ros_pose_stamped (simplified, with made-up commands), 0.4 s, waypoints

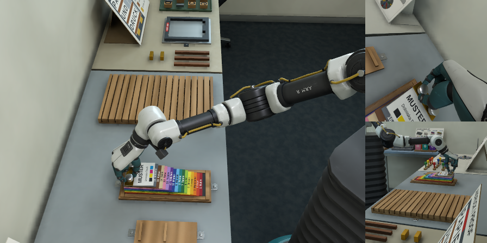R 489 -560 887, 0 0 -100, 98 -17 0, 9, tips 14 29 125, 17 63 126, 7 45 70, -10 41 62, -22 41 56. Base. Camera 747 57 1853, -41 -54 -74, -79 61 0
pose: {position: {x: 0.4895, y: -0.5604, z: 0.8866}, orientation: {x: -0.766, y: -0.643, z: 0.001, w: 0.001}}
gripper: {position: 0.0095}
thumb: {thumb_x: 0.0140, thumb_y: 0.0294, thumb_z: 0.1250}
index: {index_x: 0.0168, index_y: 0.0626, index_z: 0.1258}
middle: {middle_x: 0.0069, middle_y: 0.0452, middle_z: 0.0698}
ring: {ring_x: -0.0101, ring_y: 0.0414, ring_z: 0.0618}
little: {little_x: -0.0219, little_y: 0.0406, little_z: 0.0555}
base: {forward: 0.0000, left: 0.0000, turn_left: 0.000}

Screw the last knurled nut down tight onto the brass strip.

pose: {position: {x: 0.4890, y: -0.5603, z: 0.8870}, orientation: {x: -0.766, y: -0.643, z: 0.001, w: 0.001}}
gripper: {position: 0.0163}
thumb: {thumb_x: 0.0163, thumb_y: 0.0248, thumb_z: 0.1246}
index: {index_x: 0.0151, index_y: 0.0668, index_z: 0.1258}
middle: {middle_x: 0.0069, middle_y: 0.0451, middle_z: 0.0699}
ring: {ring_x: -0.0102, ring_y: 0.0414, ring_z: 0.0620}
little: {little_x: -0.0213, little_y: 0.0407, little_z: 0.0551}
base: {forward: -0.0001, left: -0.0001, turn_left: 0.000}
